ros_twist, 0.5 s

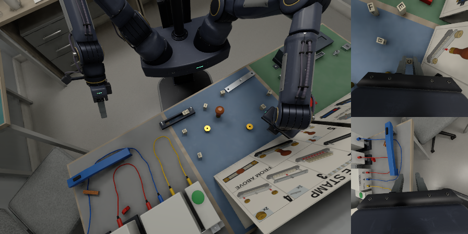R 397 -383 130, 53 -24 -81, -82 -37 -43, 32. L 570 260 36, -16 25 -95, 85 53 0, 17. Camera 734 -87 705, -40 -3 -92, 18 98 -12

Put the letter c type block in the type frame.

right_twist: {linear: {x: 0.000, y: 0.000, z: 0.000}, angular: {x: 0.00, y: 0.00, z: 0.00}}
right_gripper: {position: 0.032}
left_twist: {linear: {x: 0.011, y: -0.068, z: 0.135}, angular: {x: -0.06, y: -0.38, z: 0.81}}
left_gripper: {position: 0.010}
